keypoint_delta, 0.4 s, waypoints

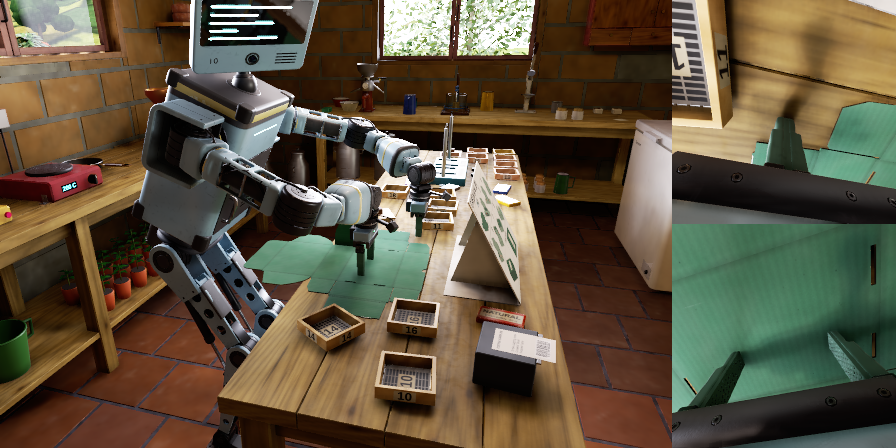R 78 631 1283, 0 100 0, -31 0 -95, 100. L 271 630 1509, 0 100 0, -30 0 -96, 0. Base. Camera 1406, -1 37 93, 100 2 0

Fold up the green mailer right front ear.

R500500495497500502499500501 L499503494501499499501499499 B500500500
